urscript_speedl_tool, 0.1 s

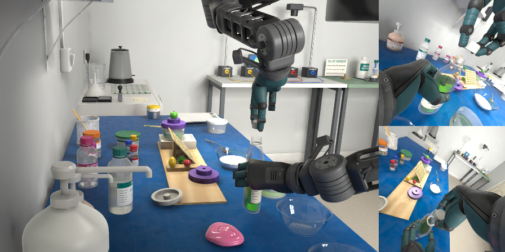R 171 217 886, 0 100 0, 7 0 100, 23, tips 15 23 124, 24 61 125, 6 61 125, -10 43 55. L 167 344 881, -9 46 88, 99 10 5, 33, tips 17 -23 124, 21 -71 125, 4 -71 125, -12 -70 121. Base. Camera 433, 1 25 97, 100 -3 0

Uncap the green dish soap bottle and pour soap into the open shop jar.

speedl(in_tool([0.000, 0.000, 0.000, 0.00, 0.00, 0.00]), a=5) # right
rq_move(234) # right
set_thumb([0.000, 0.000, 0.000]) # right
set_index([0.000, 0.000, 0.000]) # right
set_middle([0.000, 0.000, 0.000]) # right
set_ring([0.000, 0.000, 0.000]) # right
speedl(in_tool([0.014, -0.005, -0.005, 0.00, 0.00, 0.00]), a=5) # left
rq_move(207) # left
set_thumb([0.000, 0.000, 0.000]) # left
set_index([0.000, 0.000, 0.000]) # left
set_middle([0.000, 0.000, 0.000]) # left
set_ring([0.000, 0.000, 0.000]) # left
set_base([0.000, 0.000, 0.00])
